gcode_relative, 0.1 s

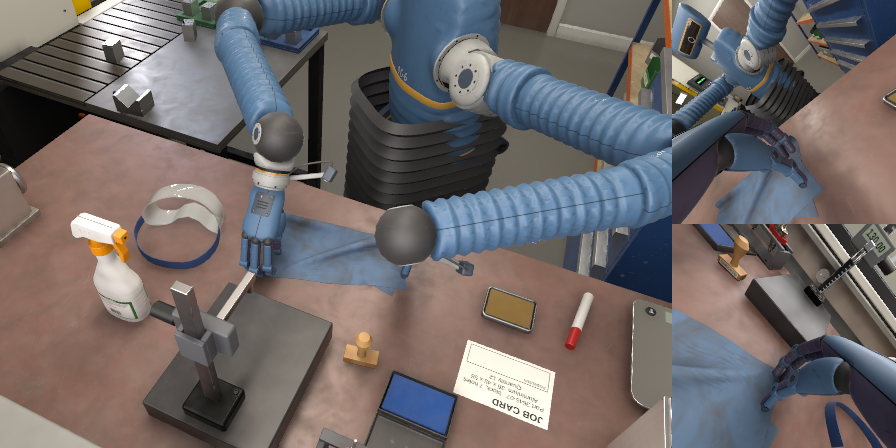R 634 482 16, -3 -3 -100, 63 78 -4, 32, tips 15 18 144, 23 65 142, 6 65 142, -11 65 138. L 409 595 44, -7 -10 -99, 57 81 -12, 31, tips 15 -18 144, 23 -65 142, 6 -65 142, -11 -65 137. Camera 783 1090 769, -28 -63 -73, -93 37 4

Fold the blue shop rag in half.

T1 G91 G1 X-0.1 Y0.1 Z0.0 A0.0 B0.0 C0.0 S31.3
T1 M100 (thumb) 0.0 2.5 0.5
T1 M100 (index) -0.6 -2.9 -0.2
T1 M100 (middle) 0.1 -1.0 -0.1
T1 M100 (ring) 0.0 -2.4 0.0
T2 G91 G1 X-0.1 Y0.0 Z-1.1 A0.0 B0.0 C0.0 S31.7
